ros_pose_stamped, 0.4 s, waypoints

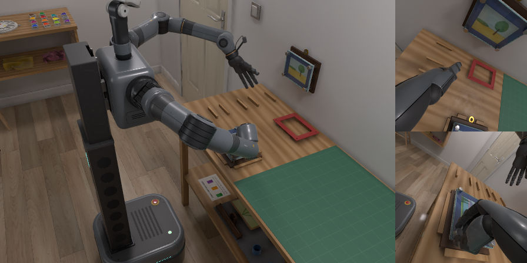R 407 -280 855, 0 0 -100, 31 95 0, 10, tips 17 31 123, 25 61 125, 6 56 124, -14 43 57. L 626 -20 1029, -9 -86 -50, -65 -33 68, 27, tips 58 -103 74, 33 -140 101, 6 -153 101, -22 -144 97. Base. Camera -223 -1243 1867, 34 71 -61, 91 -42 0
right_pose: {position: {x: 0.4074, y: -0.2804, z: 0.8553}, orientation: {x: -0.159, y: -0.987, z: 0.002, w: 0.002}}
right_gripper: {position: 0.0105}
right_thumb: {thumb_x: 0.0168, thumb_y: 0.0311, thumb_z: 0.1230}
right_index: {index_x: 0.0247, index_y: 0.0606, index_z: 0.1250}
right_middle: {middle_x: 0.0056, middle_y: 0.0556, middle_z: 0.1239}
right_ring: {ring_x: -0.0136, ring_y: 0.0429, ring_z: 0.0566}
left_pose: {position: {x: 0.6257, y: -0.0204, z: 1.0292}, orientation: {x: 0.802, y: -0.322, z: 0.140, w: 0.482}}
left_gripper: {position: 0.0267}
left_thumb: {thumb_x: 0.0581, thumb_y: -0.1031, thumb_z: 0.0742}
left_index: {index_x: 0.0329, index_y: -0.1395, index_z: 0.1006}
left_middle: {middle_x: 0.0056, middle_y: -0.1530, middle_z: 0.1013}
left_ring: {ring_x: -0.0219, ring_y: -0.1441, ring_z: 0.0971}
base: {forward: 0.0000, left: 0.0000, turn_left: 0.000}

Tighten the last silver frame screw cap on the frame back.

right_pose: {position: {x: 0.4063, y: -0.2787, z: 0.8562}, orientation: {x: -0.341, y: -0.940, z: -0.003, w: -0.003}}
right_gripper: {position: 0.0000}
right_thumb: {thumb_x: 0.0198, thumb_y: 0.0445, thumb_z: 0.1189}
right_index: {index_x: 0.0237, index_y: 0.0521, index_z: 0.1225}
right_middle: {middle_x: 0.0056, middle_y: 0.0511, middle_z: 0.1217}
right_ring: {ring_x: -0.0135, ring_y: 0.0430, ring_z: 0.0566}
left_pose: {position: {x: 0.6266, y: -0.0196, z: 1.0289}, orientation: {x: 0.803, y: -0.322, z: 0.140, w: 0.482}}
left_gripper: {position: 0.0262}
left_thumb: {thumb_x: 0.0580, thumb_y: -0.1031, thumb_z: 0.0742}
left_index: {index_x: 0.0338, index_y: -0.1423, index_z: 0.0969}
left_middle: {middle_x: 0.0056, middle_y: -0.1522, middle_z: 0.1021}
left_ring: {ring_x: -0.0217, ring_y: -0.1442, ring_z: 0.0970}
